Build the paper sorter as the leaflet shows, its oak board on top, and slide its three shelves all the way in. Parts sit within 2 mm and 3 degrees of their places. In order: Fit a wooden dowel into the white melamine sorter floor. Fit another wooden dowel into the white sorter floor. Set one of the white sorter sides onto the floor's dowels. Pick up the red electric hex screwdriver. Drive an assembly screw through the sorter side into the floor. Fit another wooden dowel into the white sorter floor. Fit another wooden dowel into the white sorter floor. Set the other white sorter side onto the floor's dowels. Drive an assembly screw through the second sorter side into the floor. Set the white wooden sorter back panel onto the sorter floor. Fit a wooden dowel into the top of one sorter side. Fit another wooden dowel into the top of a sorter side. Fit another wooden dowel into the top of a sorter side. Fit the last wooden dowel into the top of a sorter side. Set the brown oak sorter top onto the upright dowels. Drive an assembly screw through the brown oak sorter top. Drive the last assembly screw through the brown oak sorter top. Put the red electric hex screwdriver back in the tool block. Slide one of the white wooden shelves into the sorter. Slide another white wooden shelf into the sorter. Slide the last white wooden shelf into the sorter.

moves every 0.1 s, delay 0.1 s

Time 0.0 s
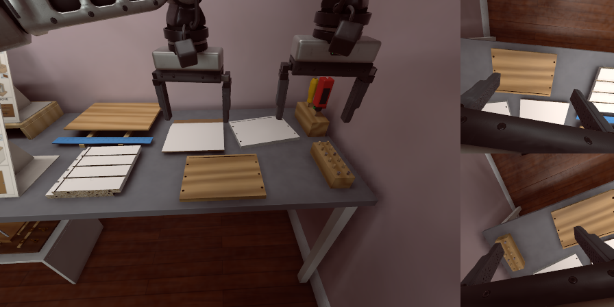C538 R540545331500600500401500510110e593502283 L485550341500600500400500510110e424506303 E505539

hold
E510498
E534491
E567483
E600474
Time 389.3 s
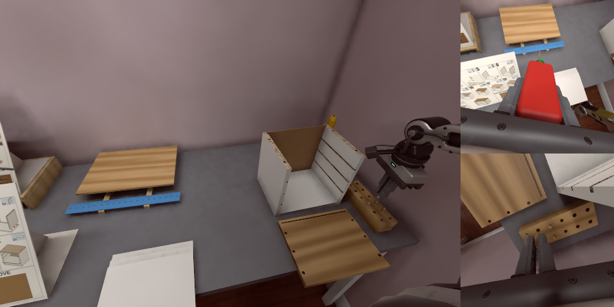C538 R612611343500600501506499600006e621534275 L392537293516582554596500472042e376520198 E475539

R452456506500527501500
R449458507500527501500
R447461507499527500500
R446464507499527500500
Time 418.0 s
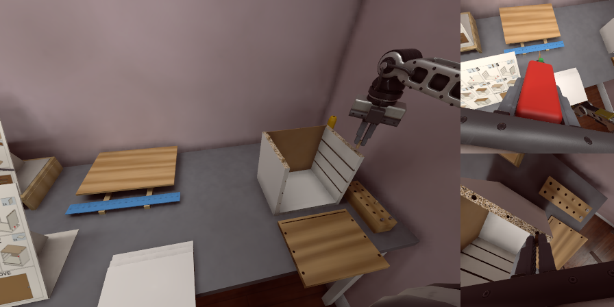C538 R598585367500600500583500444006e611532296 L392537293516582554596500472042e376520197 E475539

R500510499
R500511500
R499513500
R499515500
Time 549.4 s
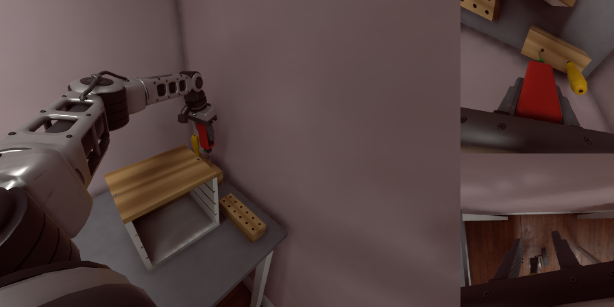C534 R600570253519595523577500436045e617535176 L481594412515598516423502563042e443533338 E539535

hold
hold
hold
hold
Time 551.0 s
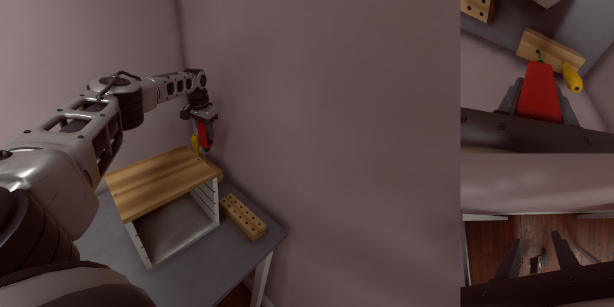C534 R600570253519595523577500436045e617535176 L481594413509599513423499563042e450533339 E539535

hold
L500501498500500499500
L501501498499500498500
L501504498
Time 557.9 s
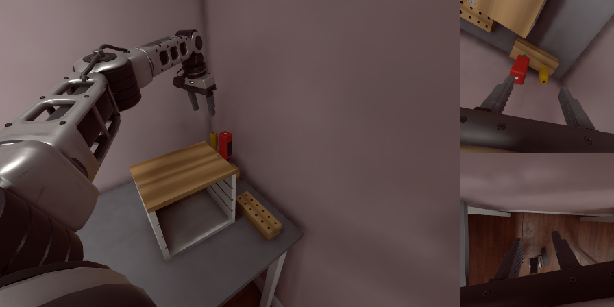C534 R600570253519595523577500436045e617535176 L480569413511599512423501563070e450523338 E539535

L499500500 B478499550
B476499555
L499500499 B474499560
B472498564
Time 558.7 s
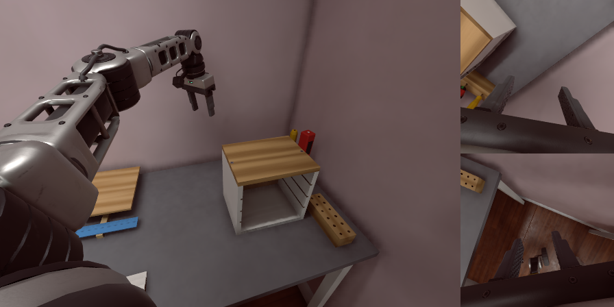C534 R600570253519595523577500436045e617535176 L480569413511599512423501563070e449523339 E539535

R500499500 L499500499 B465497581
L499500499500499500500 B464497582
R500500500 L500500500 B463498584
B463498585
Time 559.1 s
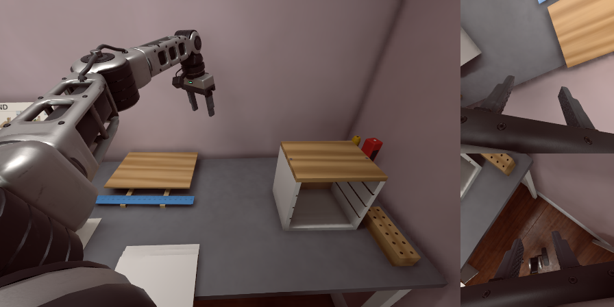C534 R600570253519595523577500436045e617535176 L480569412511599512422501563070e449523338 E539535

B463497586
B463497586
B463497585
R500500500 B463497584
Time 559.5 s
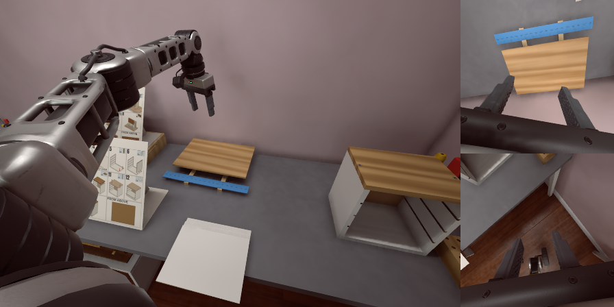C534 R600570253519595523577500436045e617535176 L480569413511599512422501563070e449523338 E539535

B463497583
B464497581
B466498579
B467498577
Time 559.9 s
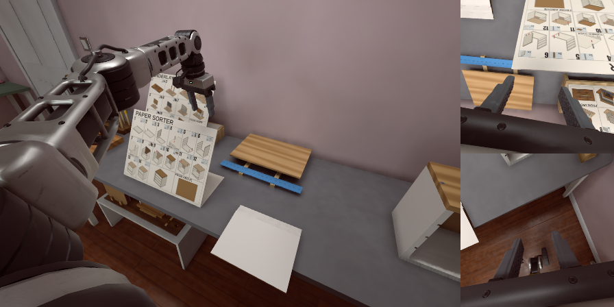C534 R600570253519595523577500436045e617535177 L480569413511599512422501563070e449524338 E539535

B468498574
B469498570
B471498565
L501500500 B473498561
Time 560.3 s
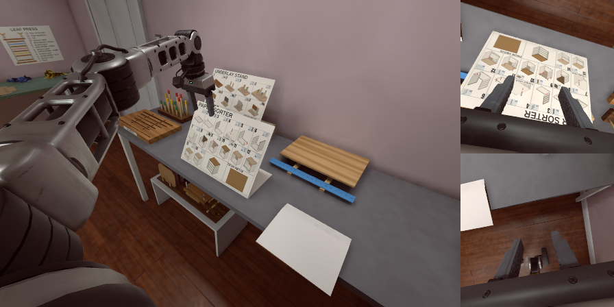C534 R600570253519595523577500436045e617535177 L480569413511599512422501563070e449524339 E539535

B476499557
L501500500 B478499552
L501500500 B480499546
R501500499 B482499541
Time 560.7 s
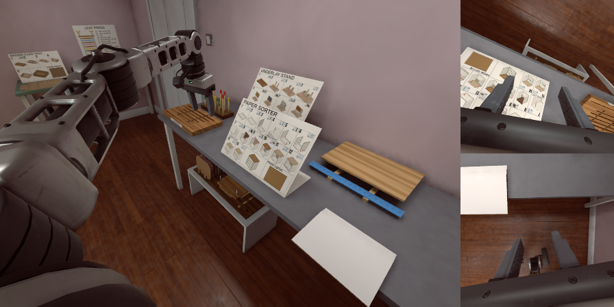C534 R600570253519595523577500436045e617535177 L480569413511599512422501563070e449524339 E539535

B484500536
B487500530
L501500501500501500500 B490500523
B493500517
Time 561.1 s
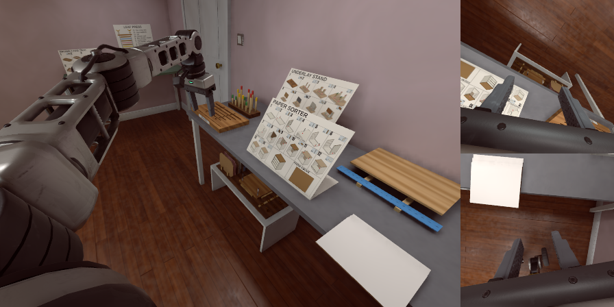C534 R600570253519595523577500436045e617535176 L480569413511599512422501563070e449523339 E539535

R501501499 L503501500 B495500511
hold
hold
hold
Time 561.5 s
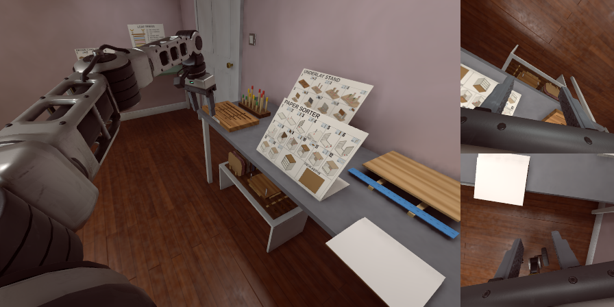C534 R600570253519595523577500436045e617535176 L481569413511599512423501563070e450524339 E539535

L500500500
hold
hold
hold
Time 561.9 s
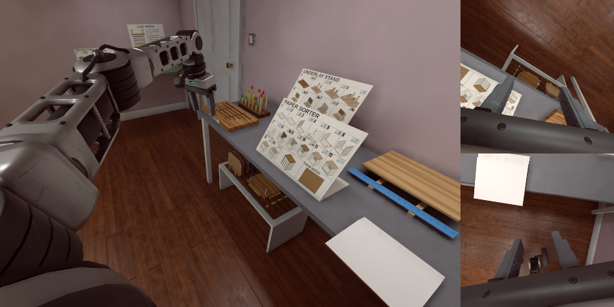C534 R600570253519595523577500436045e617535176 L481569413511599512423501563070e450524339 E539535

hold
R500503500e500503500 L500503500e500503500
R500509500e500509500 L500509500e500509500
R500516500e500516500 L500516500e500516500
R500522500e500521500 L500522500e499521500
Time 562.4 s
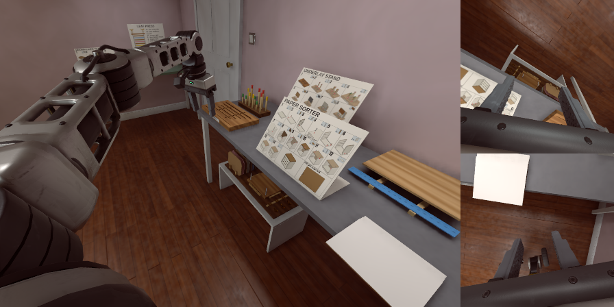C534 R600570253519595523577500436045e617534176 L481570413511599512423501563070e450523339 E539535

R500527500e500523499 L500527500e499524500
R500526500e500523499 L500526500e499524500
R500523500e500523500 L500524500e500523500
R500521500e500522500 L500521500e500522500
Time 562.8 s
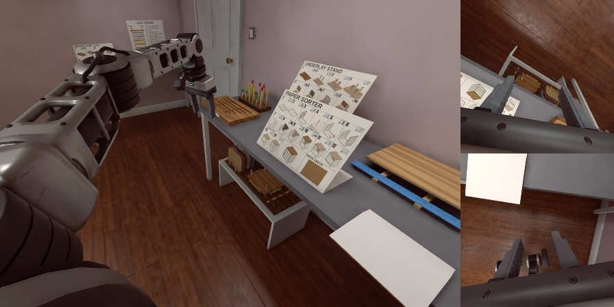C534 R600572253519595523577500436045e617534175 L481571413511599512423501563070e449523339 E539535

R500522500e500522500 L500521500e500522500
R500522500e500522500 L500523500e500522500
R500522500e500522500 L500523500e500522500
R500522500e500522500 L500521500e500522500
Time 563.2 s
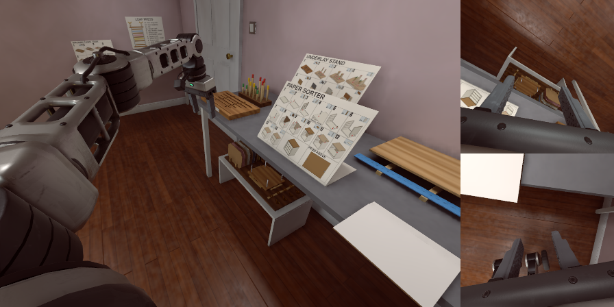C534 R600572253519595523577500436045e617534175 L481571413511599512423501563070e449523339 E539535

R500522500e500522500 L500521500e500522500
R500520500e500521500 L500520500e501521500
R500515500e500520501 L500516500e502519500
R500509500e500513501 L500509500e502513501
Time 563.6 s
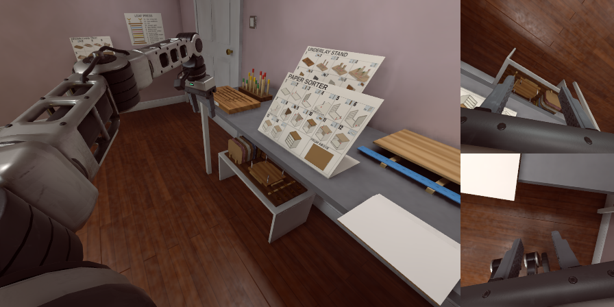C534 R600571253519595523577500436045e617534175 L481570413511599512423501563070e449523339 E539535

Re500505501 Le501505501
hold
hold
hold
hold
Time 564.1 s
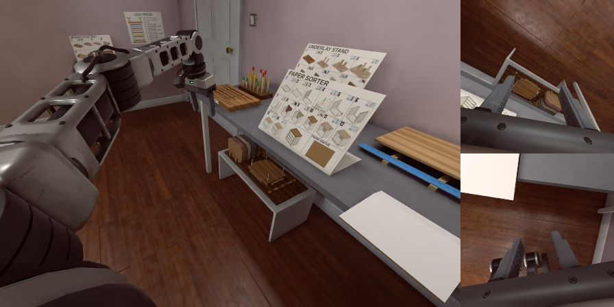C534 R600570253519595523577500436045e617535176 L481569413511599512423501563070e450524339 E539535

R499502503502503500485
R498505508504508501500
R495510514506512502500
R492514518509516502500
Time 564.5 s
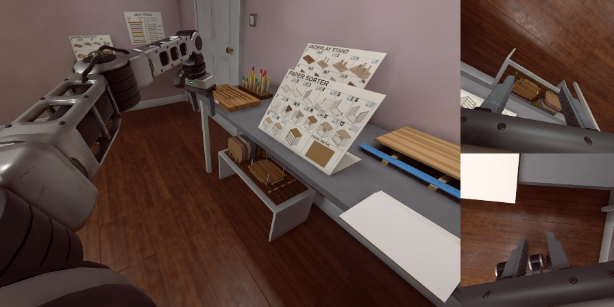C534 R599572255520595526572503431030e617535177 L481569413511599512423501563070e450524339 E539535

R488518522511519503500
R486520524512521503500
R486520525513522504500
R487520524514522504500
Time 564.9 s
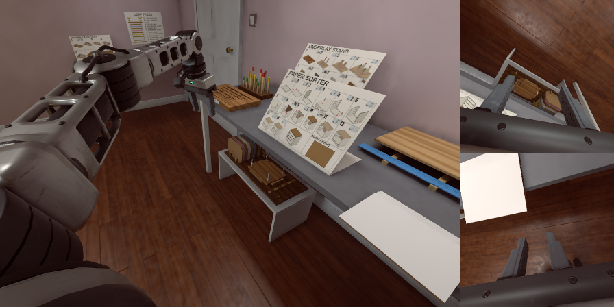C534 R594580265525591534549519415030e618540185 L481570413511599512423501563070e450524339 E539535

R488520524514521504500
R488520524514520504500
R489520524514521503500
R490520524515521502500
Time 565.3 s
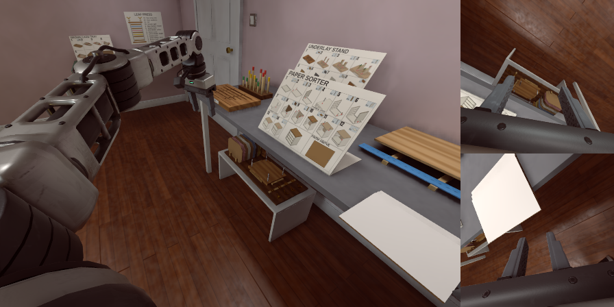C534 R589588276532584543519539410030e618549195 L481569413511599512423501563070e450524339 E539535

R492520523515520501500
R493520522515520500500
R493520522515520498500
R494520522515520497500
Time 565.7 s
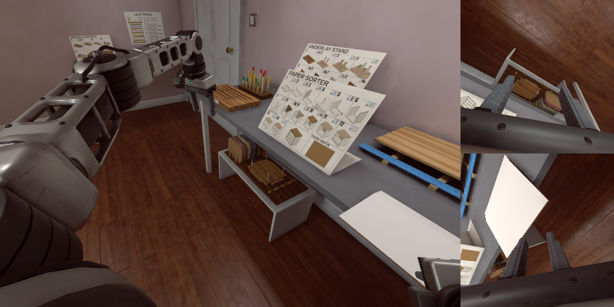C534 R586597286546574549492558419030e613561207 L481569413511599512423501563070e450524339 E539535

R495519521516519496500
R495518520517518494500e477523525
R495517519518516492500
R496516519518515490500
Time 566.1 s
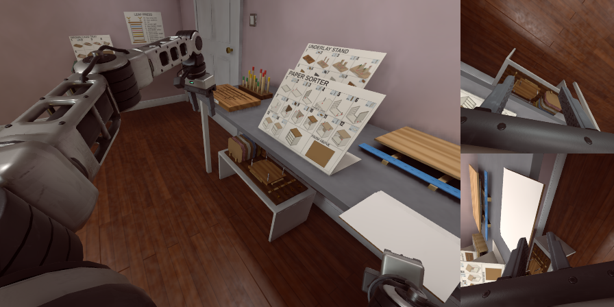C534 R584605295565558549478577440030e603572219 L481569413511599512423501563070e450524339 E539535

R496514518519513489500
R497513518520511489500
R500511517520509488500
R503509516520507488500
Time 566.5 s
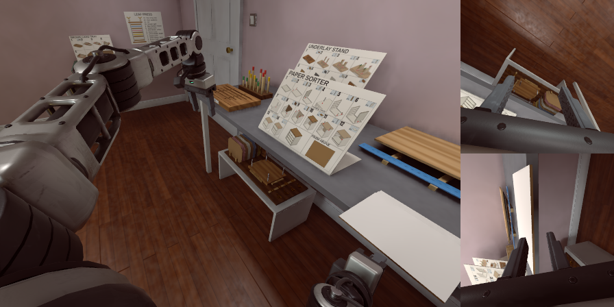C534 R582611303582531548483593468030e591581228 L481569413511599512423501563070e450524339 E539535

R506505513519503489500
R509501510517501491500
R509499506512500494500e496500504
R507499503508500496500
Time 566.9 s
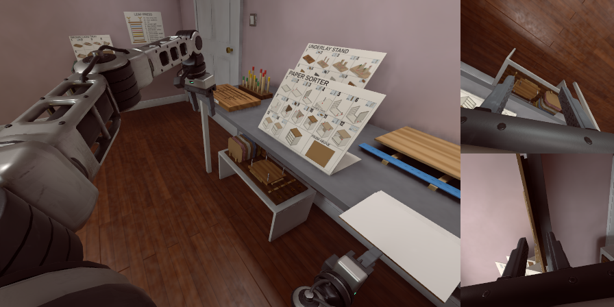C534 R585613308588505548497600495030e583585231 L481569413511599512423501563070e450524339 E539535

hold
hold
hold
R506500503
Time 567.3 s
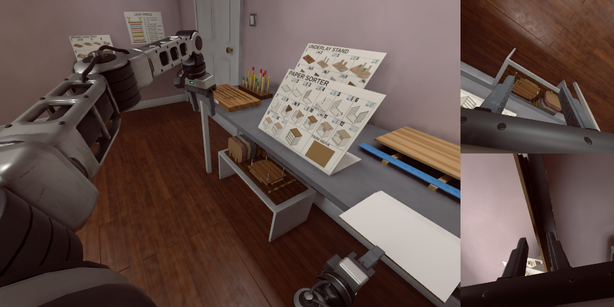C534 R587613308587500548500600500030e583585232 L481569413511599512423501563070e450524339 E539535

R511500506
R515500508
R515500508
R513499507
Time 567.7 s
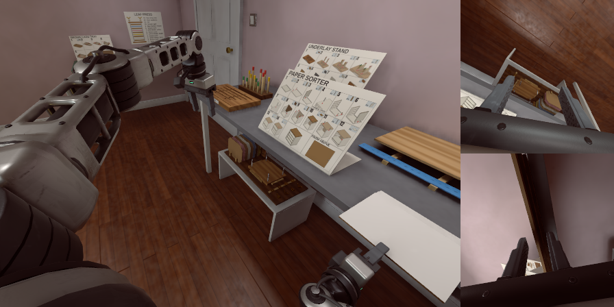C534 R591613311588500548500600500030e584584232 L481569413511599512423501563070e450524339 E539535

R509499505
R505500503
hold
hold
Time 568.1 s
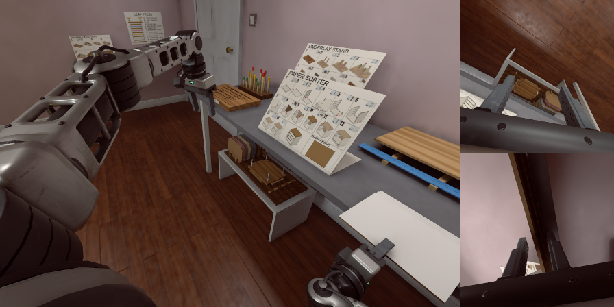C534 R595613313588500548500600500030e585583232 L481569413511599512423501563070e450524339 E539535

hold
E494500
E476498
E449495
E418491
E389488
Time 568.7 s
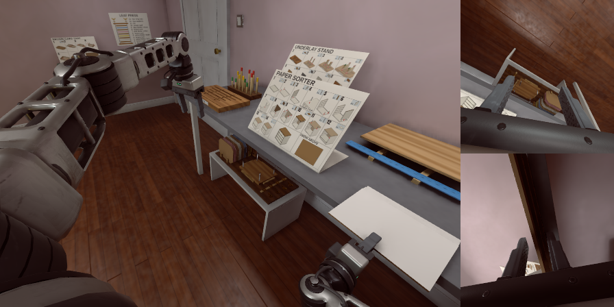C534 R587613320583500556500600500030e584583240 L465570410510599513418501557070e440524334 E534535

E365485
E348483
E339482
E339482
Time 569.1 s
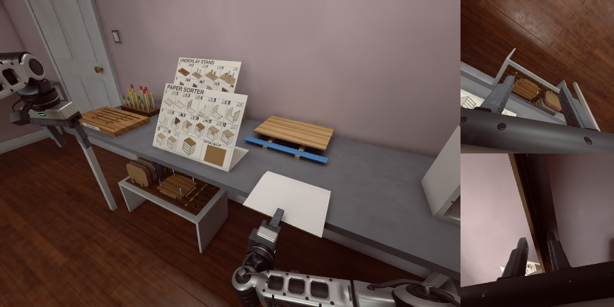C530 R528614351543500590500600500030e567585280 L377571366502599516400501507070e395525288 E504531

E348483
E364485
E388488
E417491
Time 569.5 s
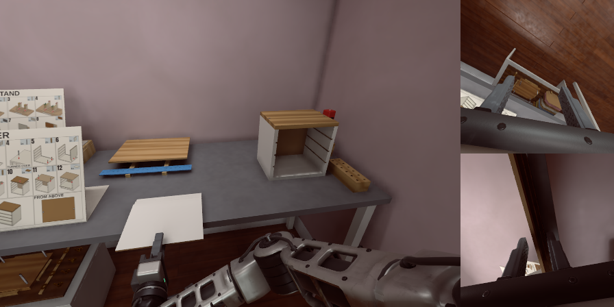C526 R445616341478500598500600500030e520586309 L318573259491599514418501443070e380527209 E465527

E450495
hold
hold
hold
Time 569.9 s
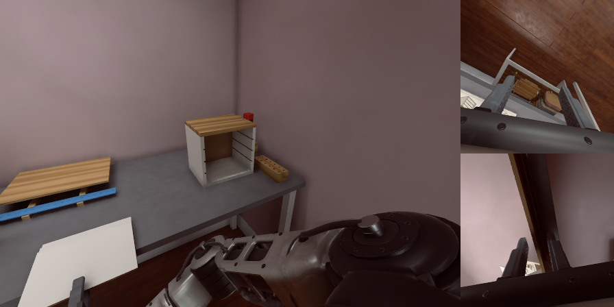C524 R415617321451500587500600500030e495587311 L316573206488599511437501422070e390528175 E449525

hold
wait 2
R500500500501500500470
hold
hold
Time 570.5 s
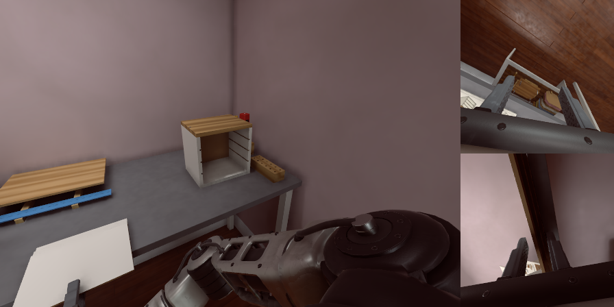C524 R414617320450500587500600500021e495587311 L316573204488599511438501422070e391528174 E448525

hold
hold
hold
hold
hold
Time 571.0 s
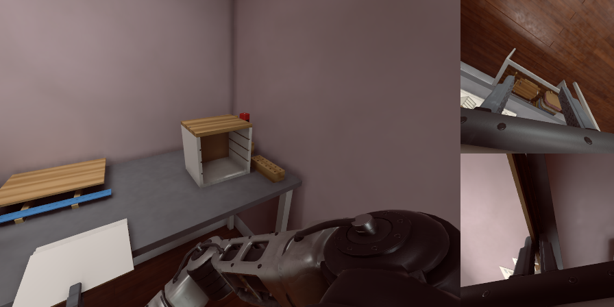C524 R414617320450501587500600500009e495587311 L316573204488599511438501422070e391528174 E448525

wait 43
R500496500
R500491500
R500484502
R501479506
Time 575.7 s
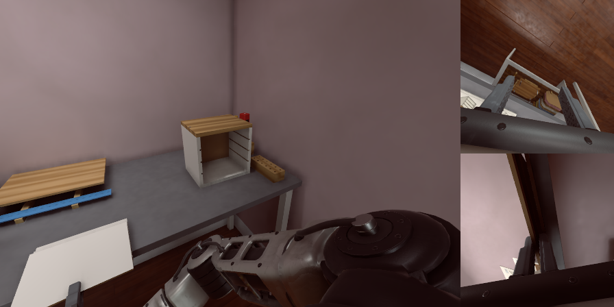C524 R414615320450501587501600500009e495587312 L316573204488599511438501422070e391528174 E448525

R507479515e506488519
R515482525501501501500
R527486534
R539490539
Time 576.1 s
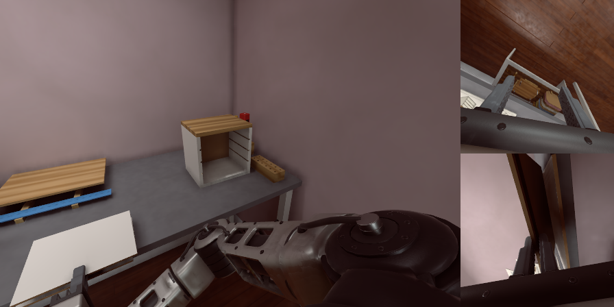C524 R417607326450501587501600499009e498582320 L316573204488599511438501422070e391528174 E448525

R548493540e546485533
R551495539e549483529
R553496537e551481524 L500500500
R554498536e552480519
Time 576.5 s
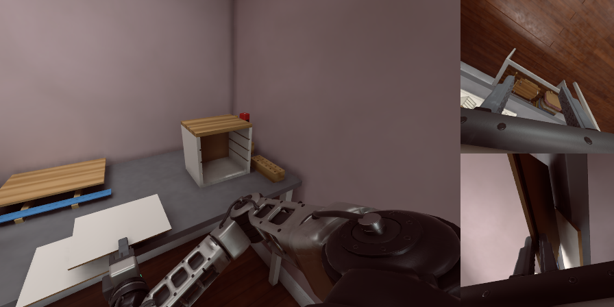C524 R437604342450501587500600499009e518576333 L316573204488599511438501422070e391528174 E448525

R554499535e553479514
R554500534e553478509
R555500533e551475505
R555500533501501500500
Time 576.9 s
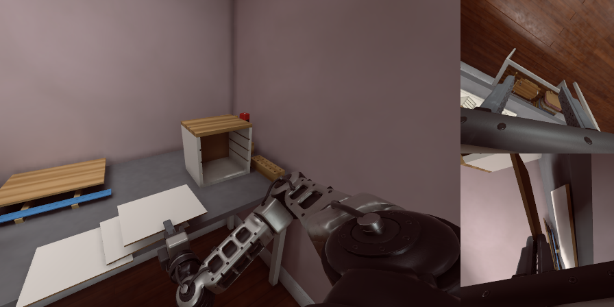C524 R460604357450501587500600499004e541566340 L316573204488599511438501422070e391528174 E448525

R555500534
R555500534
R555500534
R555500534
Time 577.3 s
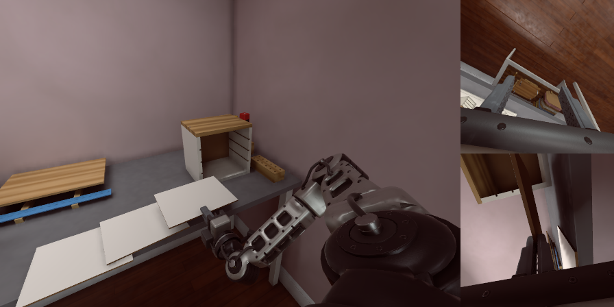C524 R484604371451500587500600500004e562555338 L316573204488599511438501422070e391528174 E448525

R555500535
R553499535
R547498534
R539497531
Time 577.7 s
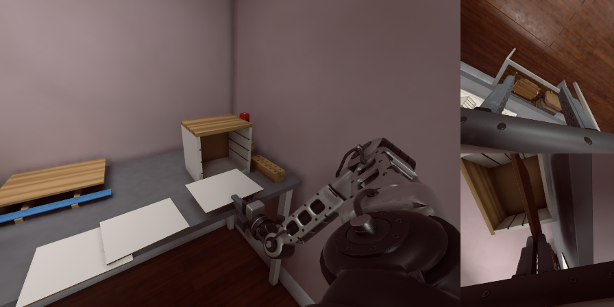C524 R508604386451500587500600500004e576544333 L316573204488599511438501422070e391528174 E448525

R526496524
R515496516
R506498508
R502498503
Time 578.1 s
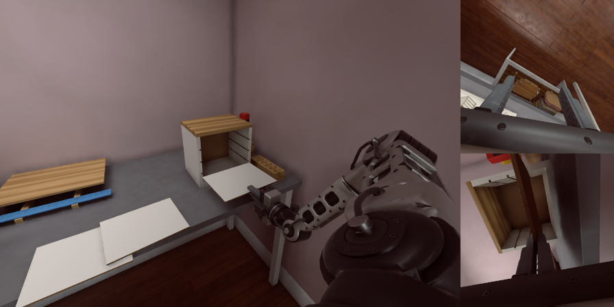C524 R520603396451501587500600500004e579540330 L316573204488599511438501422070e391528174 E448525

R499499500501501501500
hold
hold
R495499502
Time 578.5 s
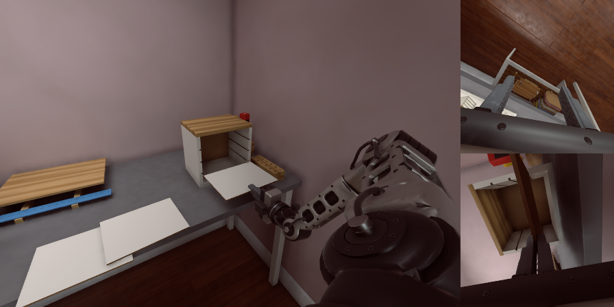C524 R521603397452500588500600500004e579541330 L316573204488599511438501422070e391528174 E448525

R490498504
R491498505501499500500
R496499506501498500500
R500500505
